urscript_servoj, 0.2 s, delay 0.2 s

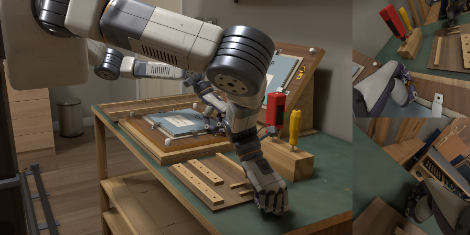R joints 71 47 -116 93 48 -83 150, 478 -367 -4, 0 0 -100, 10 -99 0, 2, tips 17 34 107, 18 59 108, 6 44 74, -10 40 66, -21 39 59. L joints 46 24 -60 77 66 -53 -10, 580 29 58, -13 -11 -98, -63 77 0, 5, tips 17 -32 106, 18 -60 108, 7 -43 72, -10 -40 64, -21 -39 57. Torso joints 821. Base. Camera -82 -974 493, 43 85 -30, 89 -45 0
servoj([1.2388, 0.8168, -2.0274, 1.6311, 0.8357, -1.4472, 2.6152]) # right
rq_move(249) # right
set_thumb([0.017, 0.034, 0.107]) # right
set_index([0.018, 0.059, 0.108]) # right
set_middle([0.006, 0.044, 0.074]) # right
set_ring([-0.010, 0.040, 0.066]) # right
set_little([-0.021, 0.039, 0.059]) # right
servoj([0.8102, 0.4190, -1.0523, 1.3448, 1.1532, -0.9242, -0.1699]) # left
rq_move(243) # left
set_thumb([0.017, -0.032, 0.106]) # left
set_index([0.018, -0.060, 0.108]) # left
set_middle([0.007, -0.043, 0.072]) # left
set_ring([-0.010, -0.040, 0.064]) # left
set_little([-0.021, -0.039, 0.057]) # left
set_torso([0.821])
set_base([0.000, 0.000, 0.0000])

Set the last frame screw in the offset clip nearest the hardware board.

servoj([1.2372, 0.8156, -2.0273, 1.6285, 0.8359, -1.4439, 2.6130]) # right
rq_move(254) # right
set_thumb([0.017, 0.038, 0.107]) # right
set_index([0.019, 0.051, 0.108]) # right
set_middle([0.006, 0.043, 0.074]) # right
set_ring([-0.010, 0.040, 0.065]) # right
set_little([-0.022, 0.039, 0.059]) # right
servoj([0.8221, 0.4285, -1.0463, 1.3697, 1.1532, -0.9467, -0.1506]) # left
rq_move(241) # left
set_index([0.018, -0.061, 0.108]) # left
set_middle([0.006, -0.043, 0.075]) # left
set_ring([-0.010, -0.040, 0.066]) # left
set_little([-0.021, -0.039, 0.059]) # left
